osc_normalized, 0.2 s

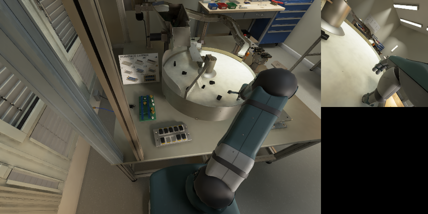R 599 -444 258, 25 -21 -94, 71 -62 33, 69, tips 12 5 124, 24 89 125, 7 89 125. Base. Camera 13 168 919, 62 -5 -78, -8 -100 0

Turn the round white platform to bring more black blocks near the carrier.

[0.106, -0.249, 0.001, 0.001, 0.011, -0.047, -0.50, 0.007, -0.004, 0.005, 0.000, 0.000, 0.000, 0.000, 0.000, 0.000, 0.000, 0.000, 0.000]
